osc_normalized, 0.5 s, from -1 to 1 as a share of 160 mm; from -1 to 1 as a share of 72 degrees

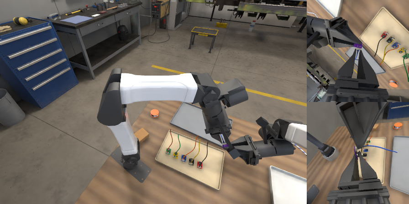R 274 -4 169, -53 77 -37, 84 55 -6, 7. L 272 16 193, 35 -33 -88, -49 74 -47, 11. Camera -95 50 649, 57 43 -70, 61 -80 0

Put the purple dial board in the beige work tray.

[0.029, -0.056, 0.023, 0.019, -0.021, 0.001, 0.49, -0.006, -0.004, -0.006, 0.010, -0.009, 0.004, 0.98]
